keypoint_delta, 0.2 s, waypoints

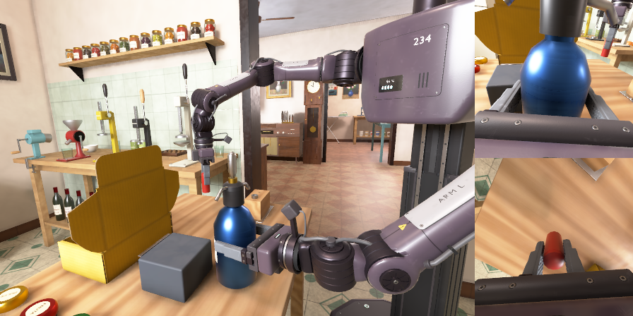R -122 237 831, -1 100 0, 31 0 -95, 28. L -14 268 480, -79 9 61, 61 0 79, 90. Base. Camera 1126, -1 19 98, 100 4 0

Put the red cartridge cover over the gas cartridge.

R509460455506499472496500528 L500499500494502492506502508 B500500500
